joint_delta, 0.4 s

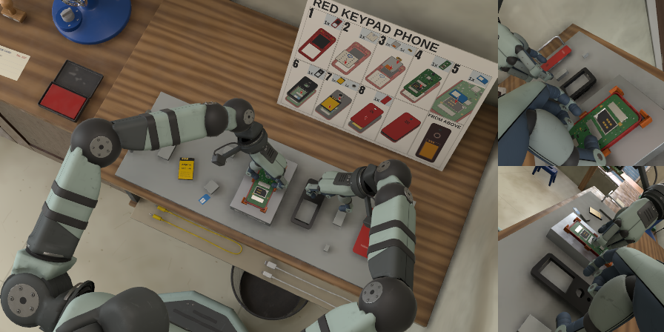R joints 127 31 24 81 5 -66 -93, 502 -204 886, -22 -1 -97, 1 100 -1, 36, tips 13 6 94, 13 73 95, 5 36 62, -8 34 55. L joints 112 6 55 71 22 -51 -80, 492 -59 873, -26 3 -96, 1 100 3, 19, tips 13 -17 91, 14 -61 92, 5 -37 61, -8 -34 54. Torso joints 624. Base. Camera 118 -203 2201, 28 14 -95, 42 -91 -1

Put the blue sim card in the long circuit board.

R501500500500500499500501t500500500i500499500m500500500r500500500 L505569553605550626567496t501496500i500504500m500500501r500500501 T499 B500500500
